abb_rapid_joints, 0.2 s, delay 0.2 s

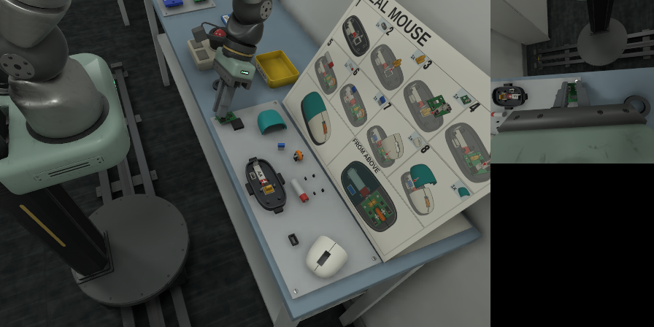R joints 21 29 20 126 -30 57 24, 346 -84 29, -43 -25 -87, -2 96 -26, 15. Torso joints 486. Camera 188 -604 558, 23 55 -80, 92 -38 1
MoveAbsJ [21.4,29.3,19.8,126.0,-29.6,56.9,23.6], vmax, fine, tool0;
g_MoveTo 15.2;
Set_torso [486.4];

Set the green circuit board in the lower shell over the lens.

MoveAbsJ [24.2,26.2,20.0,126.2,-31.5,58.3,15.5], vmax, fine, tool0;
g_MoveTo 10.5;
